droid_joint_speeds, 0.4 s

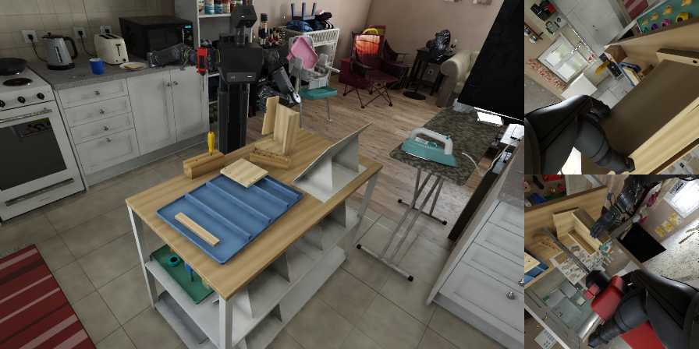R joints 137 96 -113 127 -67 27 76, 488 -289 1217, 100 5 -4, -5 99 -10, 31, tips 13 -3 105, 21 44 100, 4 38 100, -12 40 99, -24 48 90. L joints 31 27 -52 122 -24 -57 -30, 557 58 996, 93 37 -6, -37 93 -1, 74, tips 14 2 104, 18 -84 105, 3 -85 105, -10 -85 103, -23 -80 89. Torso joints 690. Base. Camera 2029 -510 1646, -77 29 -57, 30 95 7

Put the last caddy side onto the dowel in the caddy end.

[0.00, 0.00, 0.00, 0.00, 0.00, 0.00, 0.00, 0.79, 0.000, 0.000, 0.000, 0.000, 0.000, 0.000, 0.000, 0.000, 0.000, 0.000, 0.000, 0.000, 0.000, 0.000, 0.000, -0.01, 0.02, 0.00, -0.08, -0.10, 0.12, 0.03, 0.27, -0.003, 0.000, 0.000, 0.000, 0.000, 0.000, 0.000, 0.000, 0.000, 0.000, 0.000, 0.000, 0.000, 0.000, 0.000, 0.000, 0.000, 0.000, 0.000]
